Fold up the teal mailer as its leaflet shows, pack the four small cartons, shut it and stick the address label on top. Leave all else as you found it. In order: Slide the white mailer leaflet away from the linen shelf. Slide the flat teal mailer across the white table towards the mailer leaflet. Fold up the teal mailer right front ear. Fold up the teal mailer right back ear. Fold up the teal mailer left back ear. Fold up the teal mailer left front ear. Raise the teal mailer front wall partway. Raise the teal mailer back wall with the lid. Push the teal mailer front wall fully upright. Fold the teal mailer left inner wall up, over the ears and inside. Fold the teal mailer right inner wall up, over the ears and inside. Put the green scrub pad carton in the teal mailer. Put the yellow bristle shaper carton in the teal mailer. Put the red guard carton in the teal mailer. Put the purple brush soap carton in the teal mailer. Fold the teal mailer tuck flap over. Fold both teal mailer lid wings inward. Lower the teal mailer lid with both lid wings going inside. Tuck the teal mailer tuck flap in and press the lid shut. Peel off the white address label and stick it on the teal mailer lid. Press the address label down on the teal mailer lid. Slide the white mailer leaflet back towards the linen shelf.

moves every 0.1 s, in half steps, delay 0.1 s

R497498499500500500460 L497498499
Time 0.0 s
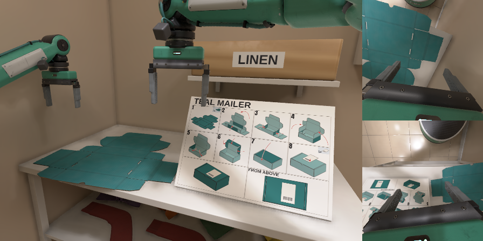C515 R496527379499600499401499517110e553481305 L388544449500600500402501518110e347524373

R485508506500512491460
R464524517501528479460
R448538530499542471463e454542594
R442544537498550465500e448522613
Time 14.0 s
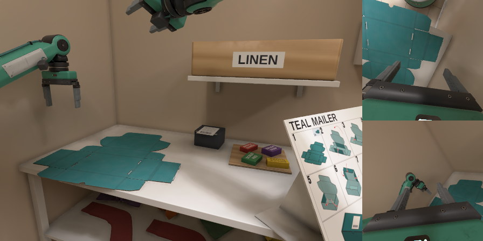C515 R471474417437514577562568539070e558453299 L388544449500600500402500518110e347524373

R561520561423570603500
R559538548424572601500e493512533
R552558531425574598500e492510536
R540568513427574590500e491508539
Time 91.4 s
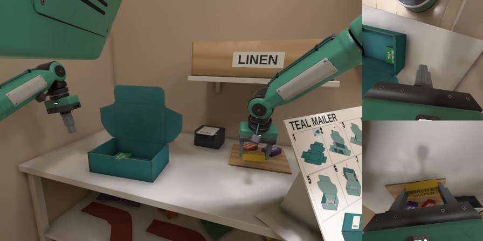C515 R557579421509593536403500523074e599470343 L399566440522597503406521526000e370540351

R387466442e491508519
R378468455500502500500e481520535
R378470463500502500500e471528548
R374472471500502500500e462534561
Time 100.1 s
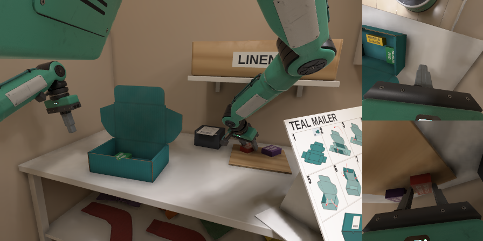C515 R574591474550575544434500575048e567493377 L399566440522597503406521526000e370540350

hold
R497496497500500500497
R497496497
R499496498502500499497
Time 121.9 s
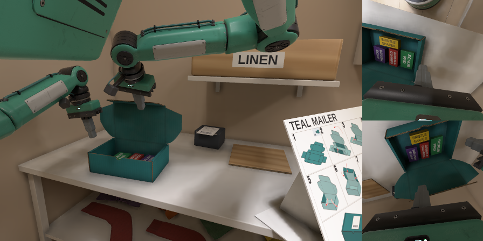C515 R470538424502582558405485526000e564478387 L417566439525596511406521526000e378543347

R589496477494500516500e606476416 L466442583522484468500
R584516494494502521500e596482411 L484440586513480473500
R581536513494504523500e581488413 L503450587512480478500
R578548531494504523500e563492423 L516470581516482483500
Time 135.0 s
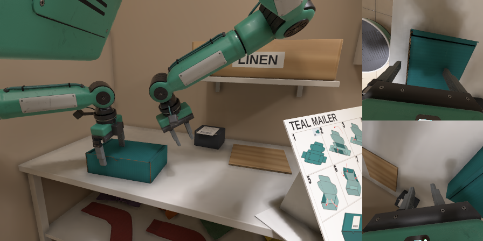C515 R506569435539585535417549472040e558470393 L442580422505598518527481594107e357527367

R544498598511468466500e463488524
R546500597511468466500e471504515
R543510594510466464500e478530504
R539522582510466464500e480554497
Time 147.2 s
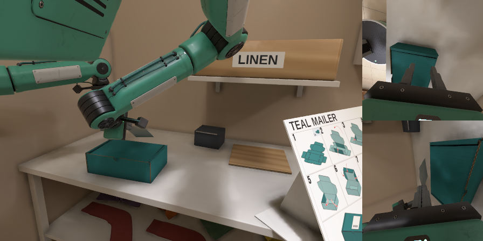C515 R455555422510545589498589455000e526484401 L431563443508600498527500596040e358515380

hold
hold
hold
R501498498
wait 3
R496516499502498514500
R489534499506496525500
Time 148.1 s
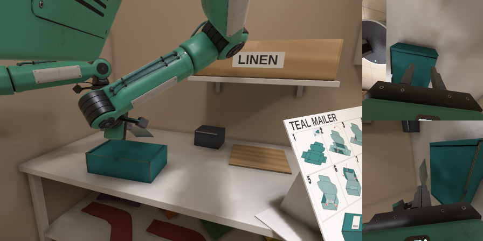C515 R455556423507545589495589455000e527485401 L430563443508600498527500596040e358515380

R491542492504496520500
R493536485 L505498496500500500486
R494534481e495534485 L527500494501500502500
R494534481e502544479 L555502490502500506500
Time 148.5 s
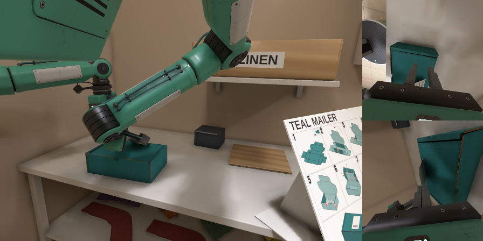C515 R453564420502544590488589456000e527492398 L433563443508600498527500596026e360515380

R497536482e500542479 L585506483502500508500
R500536485 L598514479502500508500
R499536490 L601526476502500508500
R498532492 L591538475502500508500
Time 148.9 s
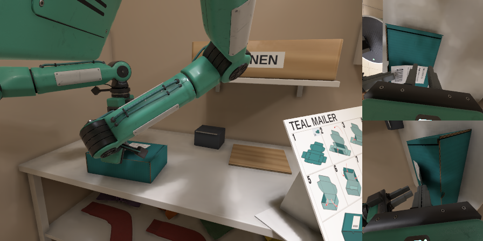C515 R453572418502544590488589456000e527500394 L452567439502600499527500596026e376516383

R498520494 L563544481
R499506496 L533542490502500501500
L509538495
L499530498
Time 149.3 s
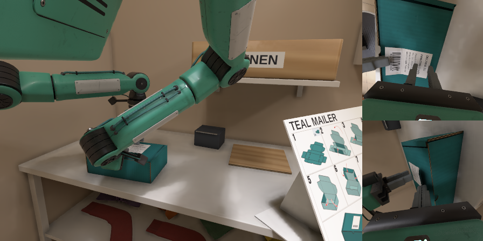C515 R453575417502544590488589457000e526501393 L461576437500600500527500596026e385517382

L499518498
R499500498498500501514
R500496500
R501492502
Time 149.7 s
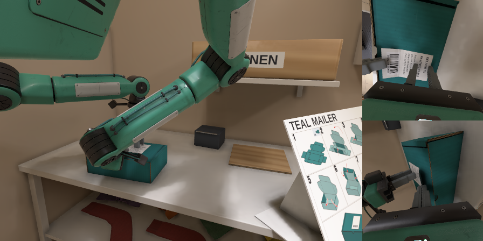C515 R453574418502544590488589457014e526501393 L461577437500600501527499596025e385518381

hold
R499494496
R497496489
R495496476e501516489
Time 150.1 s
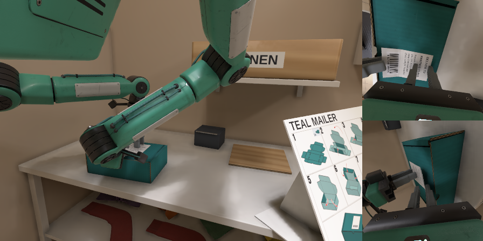C515 R452573417502544590488589456014e527501393 L461577437500600501527499596025e385518381

R495494468e509528481
R497490468
R501486468
R502484472
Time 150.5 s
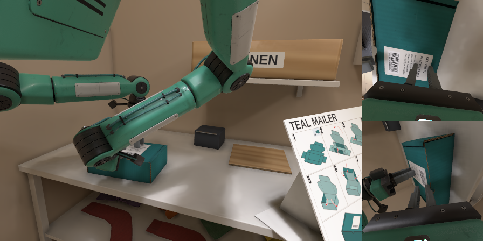C515 R452572410502545589488589456014e528505390 L461577437500600501527499596025e385518381

R503490482
hold
hold
hold
hold
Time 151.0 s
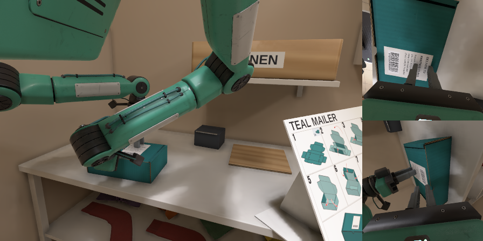C515 R452571408502544590488589456014e528505390 L461577437500600501527499596025e385518381

R521488494489506497536 L497500490498500501515
R542476485474510497500 L495492483
R562466477462510499500e576456502 L495484483
R577462471454508501500e597442496 L497482482
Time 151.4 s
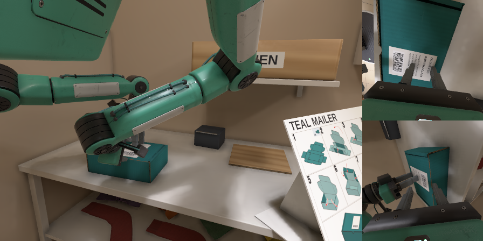C515 R460567406507559581487581442050e537501390 L461576435500600500527500596040e384519381

R584462467454506507500e614434483 L495492476
R585464464455504511500e624430469 L492506473
R583468465458502513500e625428456 L495514483
R583470465458504515500e623426442 L497516490
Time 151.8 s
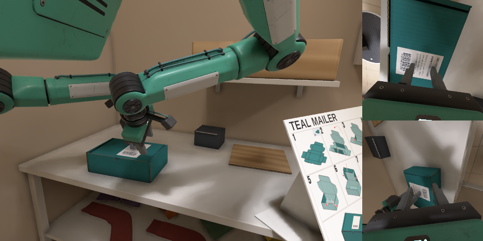C515 R478560399505582557480556420050e562487384 L460576431500600500527500596040e381520379

R583472463461504516500e617426430 L497504489
R579474464465504517500e606430420 L492490479
R562482469474504512500e580446432 L491484478
R543486477482504510500 L492482479
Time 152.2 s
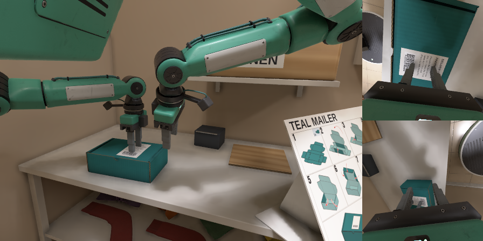C515 R495555392496594535472532410050e584473369 L459576428500600500527500596040e379522378

R521494487 L490494474
R505498496496502501500 L489506470
L491516478
L497518489
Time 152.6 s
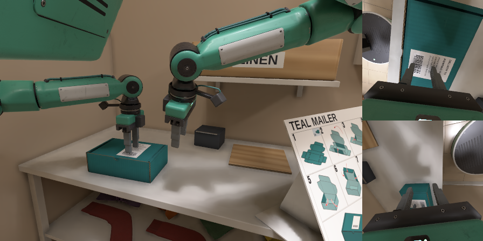C515 R497554390494595530470527408050e588470365 L457576423500600500527500596040e376524376

R499498498 L499512496
hold
hold
hold
hold
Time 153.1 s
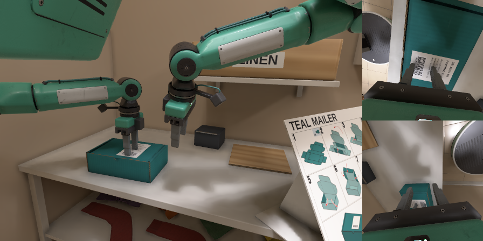C515 R497554390494595530470527409050e588470365 L457577422500600501526499596040e376524375

hold
hold
R498500499
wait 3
R523490485492488486500 L498476499498500501540
R550482471483478472500 L494450502
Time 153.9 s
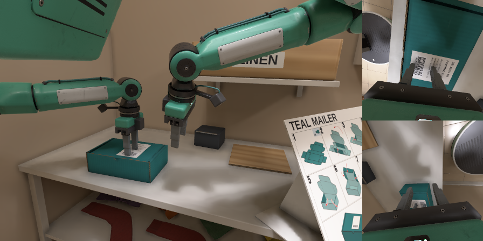C515 R499554389497596528474526407050e588469365 L457576422500600500526500596044e376524376

R567478457478470461500 L483438513500498500500
R572480449477466457500 L467444522502494499500
R576482446476466455500e498470507 L444454542504486499500
R575484444474466454500e495476512 L427464557503478497500
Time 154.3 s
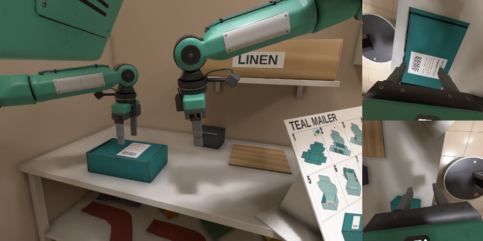C515 R515550380521597514503514401050e589463365 L451564428500600502522498598080e371520379

R576486440474466454500e495482512 L419472566503472497500
R577490437474466454500 L423478569505468496500
R580492432473466452500 L426480574507458496500
R579494428474466454500 L431484575509450495500
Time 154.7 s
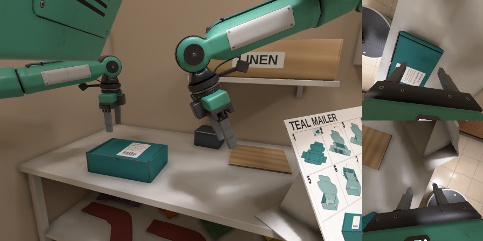C515 R531547368550587505528490405050e588461367 L434560443502600505497495600080e363517380

R576496425474466456500 L442488572508446493500
R573500424476466455500e481524520 L451490565508442491500
R566518426477470459500e473538527 L460492560508442491500
R556534429481474464500e471558521 L463494557508442491500
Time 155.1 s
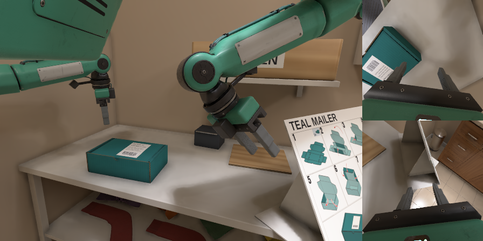C515 R547548353572569506542463417050e585466369 L424558458504599512456491590080e362516380

R543540441486480473500e482564503 L469496551508446491500
R527534457491488484500e495552489 L477498540506456492500
R513520475495494491500e499530490 L486498523503474495500
R503506491
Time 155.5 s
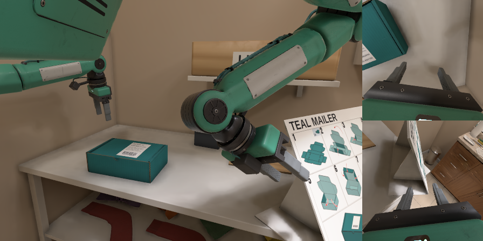C515 R554556344581558510545451425050e583477369 L419558467505599516430492571080e364515381

hold
hold
hold
hold
L499496496
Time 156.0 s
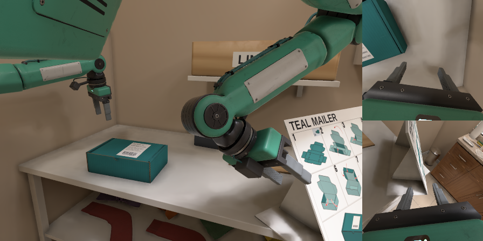C515 R554556344581558510545451425050e583477369 L419558467505599516430492571080e364515381

hold
hold
hold
R515510500e516496483
R532522501e531492464
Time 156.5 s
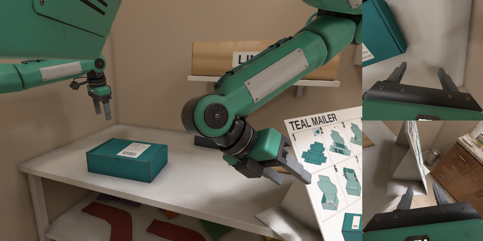C515 R554556344581558510545451425050e584477367 L419557467505599516430492571080e364515381

R542526500e533490457
R542528500e530490460
R538526501e529494456
R532522501e527496457
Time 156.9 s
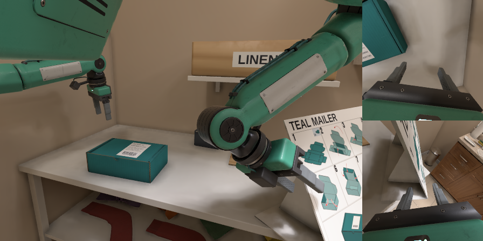C515 R563562344581558510544451425050e591475358 L419557467505599516430492571080e363515381

R518512499e515498473
Re505500490
hold
R498498499500500500460
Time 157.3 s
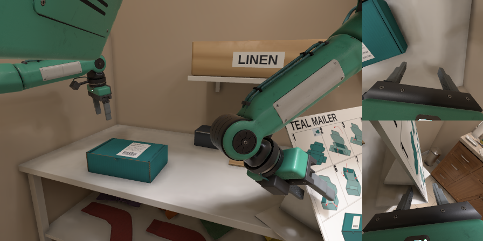C515 R567565344581558510545451425050e593475354 L419557467505599516430492571080e363516381

R498498499500500500460
R498498499500500500460
R498498499500500500473
hold
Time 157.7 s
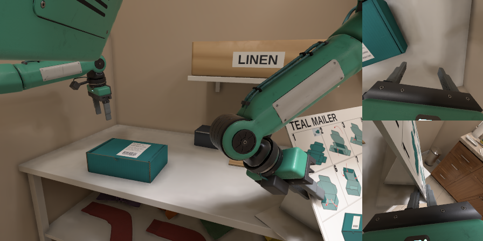C515 R567565344581558509544450425002e593475354 L419557467505599516430492571080e363515381

R498498499
hold
hold
R496498501
R485498519502510499500e501508496
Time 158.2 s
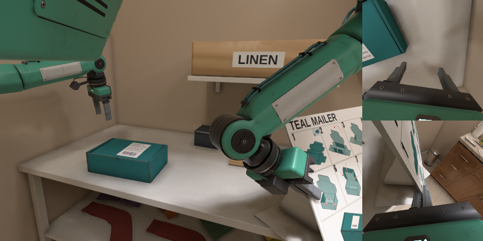C515 R567565345581558509544450425003e593475354 L419557467505599516430492571080e363515381

R470498540502522499500e493514506
R460498556502528499500
R454498564502530499500
R450498569502530499500e461508558
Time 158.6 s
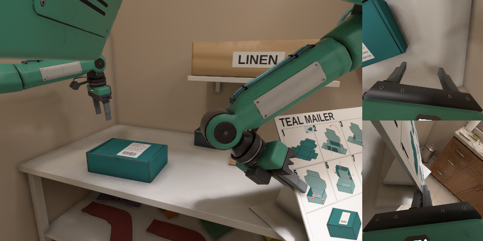C515 R560565354581558495531450419003e590478359 L419557467505599516430492571080e364515381

R449498567502530499500e458504561
R449498567502526499500
R451498567502526499500
R451498567502524499500e451498559
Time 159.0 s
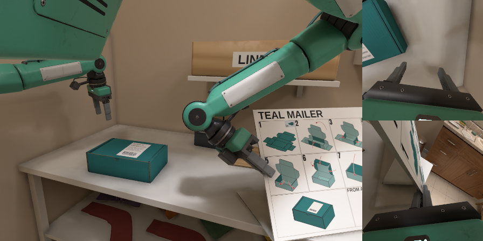C515 R550565368578559477512450414003e582479369 L419557467505599516430492571080e363515381

R449498567501524498500e442486570
R448498570501522498500e442490563
R446498570501520498500e440494558
R445498567501520498500e436492557
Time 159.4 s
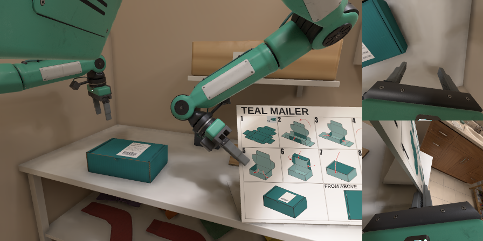C515 R539565383572559462495450414003e570477382 L419558467505599516430492571080e363515381

R444498563501518498500e436496551
R441498561501516498500e428492553
R441498560501516498500e427494549
R439498560501514498500e429504540
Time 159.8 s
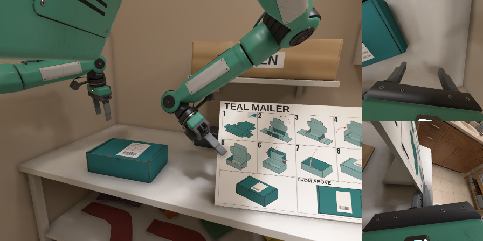C515 R525564398565559451481450415003e557476392 L419557467505599516430492571080e363515381

R436498559501512498500e430516531
R433498556499512498500e422512534
R436500552499512498500e417500535
R444500544499508498500e423500529
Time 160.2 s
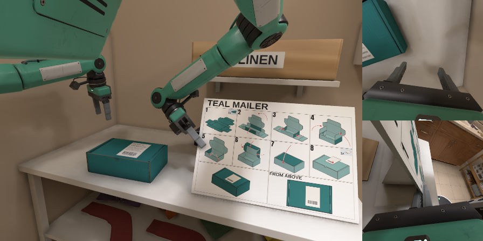C515 R513564409560558445473450418003e542477399 L419557467505599516430492571080e363516381

R456500534501504498500
R477500515
R495500504
R501500498500500500500
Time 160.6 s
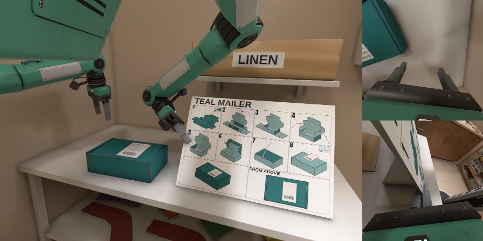C515 R506564415558558443470451418003e535477401 L419557467505599516430492571080e363515381

hold
R501500496499500498540
R501500496499500498540
R501498496499500498538
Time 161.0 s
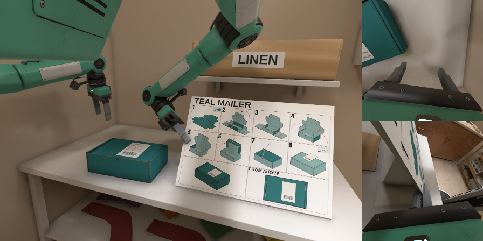C515 R505565416558558443470451418017e535478401 L419557467505599516430492571080e363516381

hold
R500496500
R490486509
R477474521
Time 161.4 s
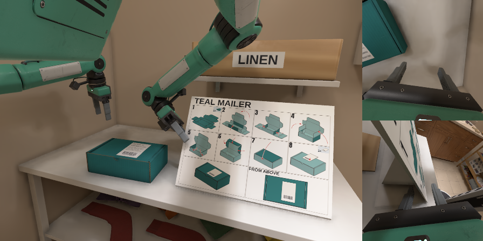C515 R505564416559558443470450418044e534477401 L419557467505599516430492571080e363516381

R468466524
R460460520e457474517
R454450514e457458517
R448442507e457460517
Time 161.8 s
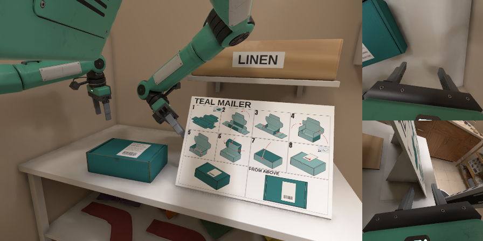C515 R498557421558558443470451418044e527471404 L419557467505599516430492571080e363515381

R453448497e470474511
R464458492e474476510
R481476493e483482505
R494490495
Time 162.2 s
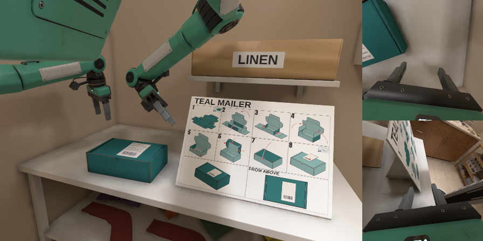C515 R489547421559558444470451418044e522465406 L419557467505599516430492571080e363516381

hold
hold
hold
hold
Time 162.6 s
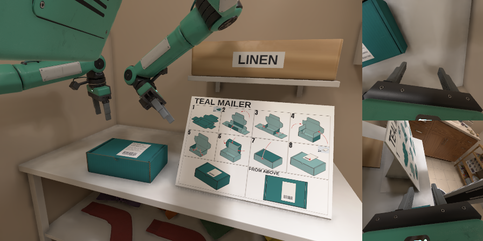C515 R489547421559558443470451418044e523465406 L419557467505599516430492571080e363516381

hold
R501498498
hold
hold
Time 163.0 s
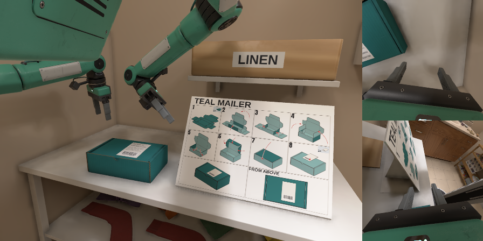C515 R489547421559558443470451418044e523465406 L419557467505599516430492571080e363516381

hold
hold
hold
hold
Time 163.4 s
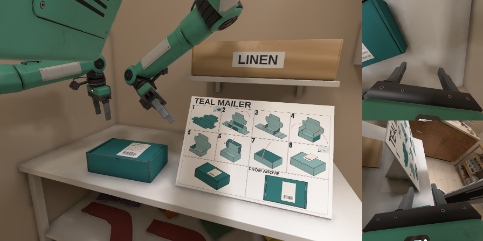C515 R489547421559558443470451418044e523465406 L419557467505599516430492571080e363516381

done
